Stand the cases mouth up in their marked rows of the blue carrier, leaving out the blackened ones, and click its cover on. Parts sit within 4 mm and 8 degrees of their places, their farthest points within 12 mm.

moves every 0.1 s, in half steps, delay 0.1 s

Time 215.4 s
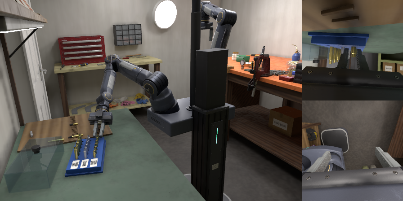C518 R595540693500600500588500548110e611502619 L433628504497551414600500497019e439562622

L448472530514490500540
L425472524520484501540e500518507
L408476513524480501540e477502472
L399482500526480502540e459496446
L397488494527480504531e451498430
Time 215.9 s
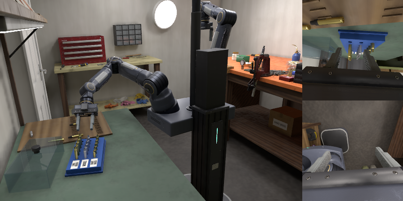C518 R595540693500600500588500548110e611502619 L414622510508564424600500510060e441565625

L398498491528480506500
L400510490528480506500
L411524490523484506500
L432534492519488507500
L458536495513492506500
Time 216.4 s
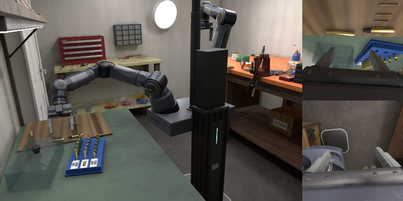C518 R595540693500600500588500548110e611502619 L389624508516580442596500527084e428567604

L479528497507496503500
L493516500
L500504500501500502500
hold
hold
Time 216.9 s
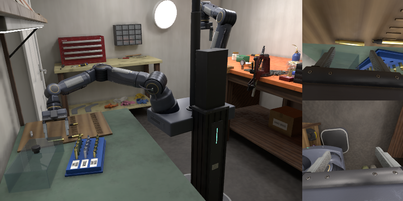C518 R595540693500600500588500548110e611502619 L384630507517583447595500530084e425570597

L497498499
L493498500500502500500
L491498501
L493498500500502500500
hold
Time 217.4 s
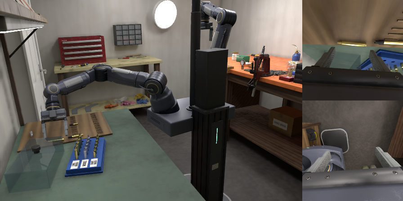C518 R595540693500600500588500548110e611502619 L382630508516583446596500529084e424571596

hold
L502498499
hold
L502500499
L502510499
L503520501
L503524501
L503522498500502500476
